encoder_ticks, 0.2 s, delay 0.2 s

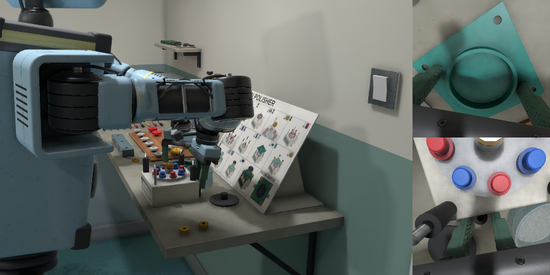R joints 97 9 -108 76 -78 73 -101, 452 -9 43, -16 4 -99, 26 97 0, 28. L joints 100 29 -117 76 97 -64 75, 533 213 19, 1 0 -100, -49 87 0, 110. Torso joints 509. Base. Camera -271 -1024 529, 57 78 -27, 81 -59 1
3148,2149,821,2911,1157,2880,900,28,3183,2378,720,2915,3146,1320,2902,110,509,0,0,2048

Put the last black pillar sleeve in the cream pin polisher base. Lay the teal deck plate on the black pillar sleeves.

3148,2150,821,2911,1157,2880,900,14,3183,2379,720,2915,3146,1320,2902,110,509,0,0,2048
